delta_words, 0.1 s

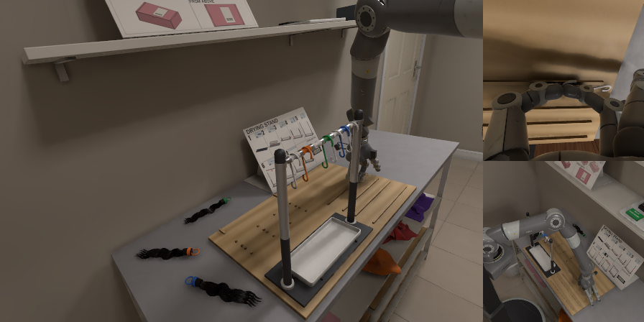R 424 566 920, 6 100 4, 76 -7 65, 0, tips 0 -13 157, 30 116 164, 0 8 160, -30 115 164. Base. Camera 588, -5 42 91, 99 12 0

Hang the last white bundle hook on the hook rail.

R up 1t500502499i500494504m500495497r500492505 B500500500
